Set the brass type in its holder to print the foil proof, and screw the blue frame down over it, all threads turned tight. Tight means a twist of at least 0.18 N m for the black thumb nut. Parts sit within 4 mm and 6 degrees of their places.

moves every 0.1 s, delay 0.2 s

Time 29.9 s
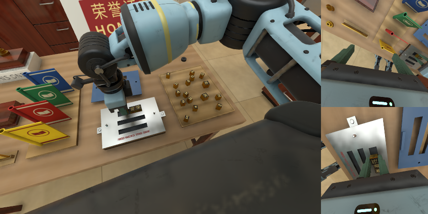C559 R472600304500600500473500596021e546533318 L394555273500600500585500553110e369523204 E480558

hold
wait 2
R503502501
R505505502
R504507502
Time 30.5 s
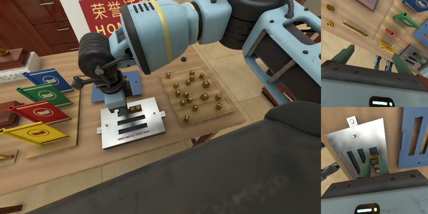C559 R472601304500600500473500596021e547533318 L394555273500600500585500553110e369523204 E480558

R501507501
R501507500
R501505500
hold
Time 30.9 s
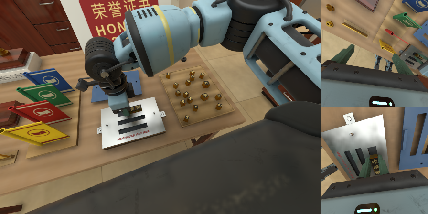C559 R473604304500600500473500596021e547534318 L394555273500600500585500553110e369523204 E480558

hold
R501502501
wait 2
R501502500500501500510
R501502500500501500507
hold
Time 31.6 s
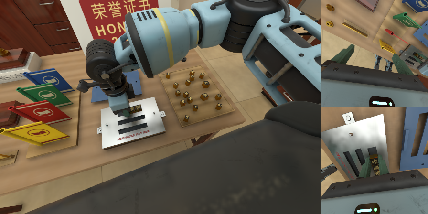C559 R473605304500600500473500596031e547535318 L394555273500600500585500553110e369523204 E480558

hold
R500496500
R500489500
R503485502
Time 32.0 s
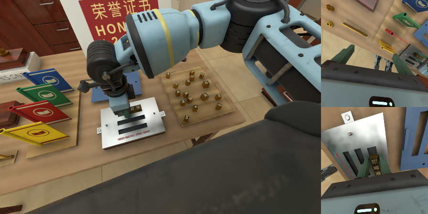C559 R473604304500600500473500596028e547535318 L394555273500600500585500553110e369523204 E480558

R509486504
R521490509
R536495516500501500500
R548499521e548496506
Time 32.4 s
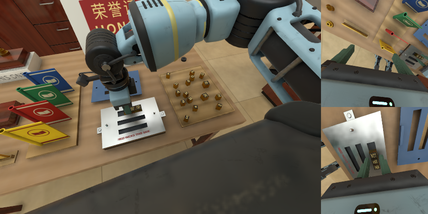C559 R480598307499600500474500596028e553532319 L394555273500600500585500553110e369523204 E480558

R554500523500501500500e554495501
R555500524500501500500
R556500524500502499500
R556499525
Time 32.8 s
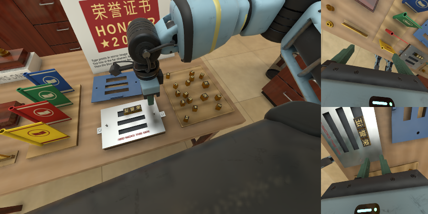C559 R500598316499600500475500597028e576531320 L394555273500600500585500553110e369523204 E480558

R556500525500501499500
R556500524500501499500e549503483
R556500524500502499500e547502480
R555499524500502500500e543503478
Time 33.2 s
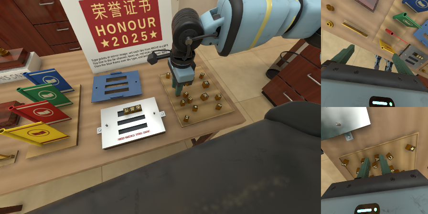C559 R525598326500600500477500597028e600532314 L394555273500600500585500553110e369523204 E480558

R553499524
R545501520500501499500
R532504514500501499500
R519505508
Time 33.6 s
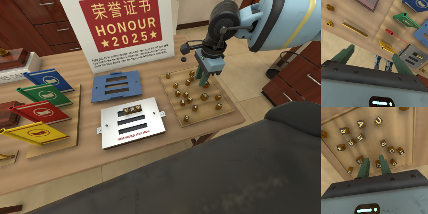C559 R548598336499600500479500598028e617535304 L394555273500600500585500553110e369523204 E480558

R508506504
R502505501
R500503500
R500502500
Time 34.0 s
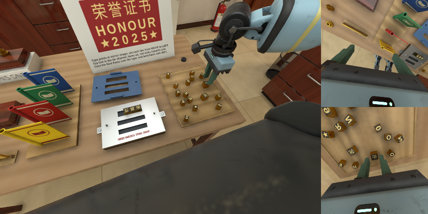C559 R553601338500600500480500598028e620536302 L394555273500600500585500553110e369523204 E480558

hold
hold
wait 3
R500505500500501500500
R500510499
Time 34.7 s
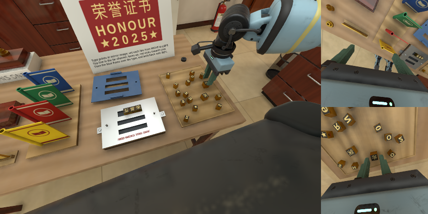C559 R553601338500600500480500598028e620537302 L394555273500600500585500553110e369523204 E480558

R500512499500501500500
R500510500
R500506500
R500503500500500500490
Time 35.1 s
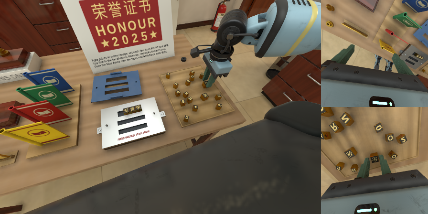C559 R553605338500600500481500598028e620538303 L394555273500600500585500553110e369523204 E480558

hold
hold
R500501500500500500495
R500499500
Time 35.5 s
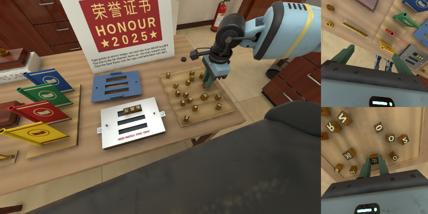C559 R553606338500600500481500598022e620539303 L394555273500600500585500553110e369523204 E480558

R500492500
R499483500
R497478499
R493478497e496488501
R478484491500499500500
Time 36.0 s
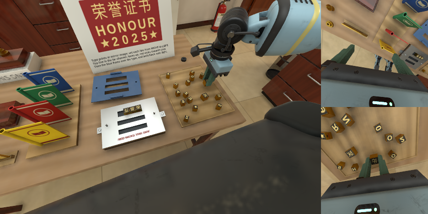C559 R552599338500600500481500598021e620537302 L394555273500600500585500553110e369523204 E480558

R462491484
R450497479500499500500
R444499477500498500500e458491523
R442500476
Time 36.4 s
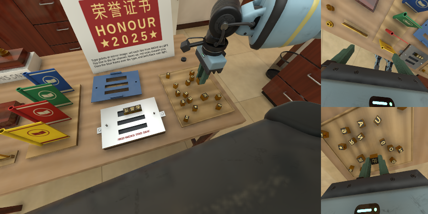C559 R538595332500600501480500598021e610533309 L394555273500600500585500553110e369523204 E480558

R442500475500499501500
R443500475500498501500
R443499476e445494512
R442499476500498500500e442494508 Le500499499
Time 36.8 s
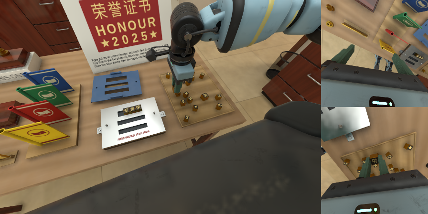C559 R512595321500600501477500597021e588530318 L394555273500600500585500553110e369523204 E480558

R442499476e441497504
R442500476500499501500e442500500
R444500476500498501500e444503496
R450499479e449500492
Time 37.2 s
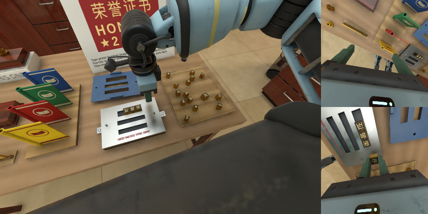C559 R487595311501600500475500597021e562529320 L394555273500600500585500553110e369523204 E480558

R459502482
R473505488500499501500
R485510494
R494511498
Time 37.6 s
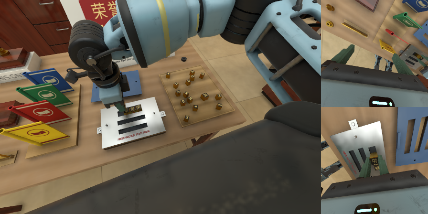C559 R468597303500600500473500596021e543530316 L394555273500600500585500553110e369523204 E480558

R498508499
R500505500
R500503500
hold
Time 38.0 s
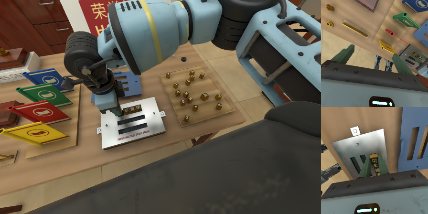C559 R467600302500600500473500596021e541532316 L394555273500600500585500553110e369523204 E480558

hold
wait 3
R503502501
R505505501
R504507501
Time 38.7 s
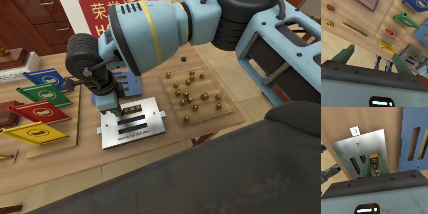C559 R467601302500600500473500596021e542532316 L394555273500600500585500553110e369523204 E480558

R501507500
R501506500
R501504500
R501503500
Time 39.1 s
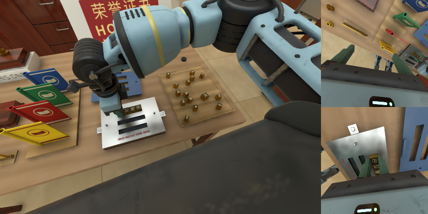C559 R468603303499600500473500596021e542534317 L394555273500600500585500553110e369523204 E480558

hold
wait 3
R501501500500500499510
R501501500500500499507
R500501500500500500500
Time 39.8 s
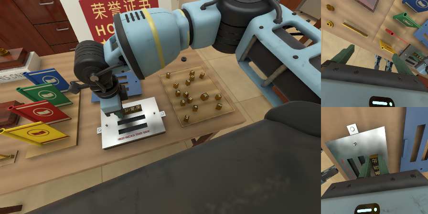C559 R468604303499600500473500596021e542534317 L394555273500600500585500553110e369523204 E480558

hold
R500496500
R500489500
R503486501500499500496
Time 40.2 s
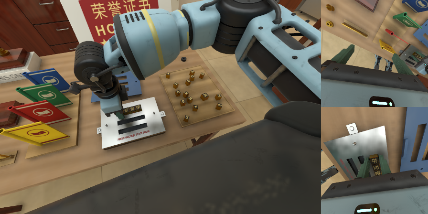C559 R468604302500600500473500596028e542534316 L394555273500600500585500553110e369523204 E480558

R509487502500496500500
R521491504500491500500
R536495507500484500500
R548499510500479500500e547497509
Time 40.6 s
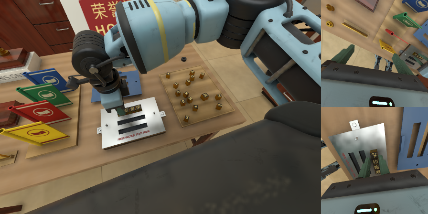C559 R473598303500600500466499594024e547531318 L394555273500600500585500553110e369523204 E480558

R555500511500475499500e554498506
R558500511500474499500e559500502
R559500511500474499500e560500497
R559500512500474499500e561502493
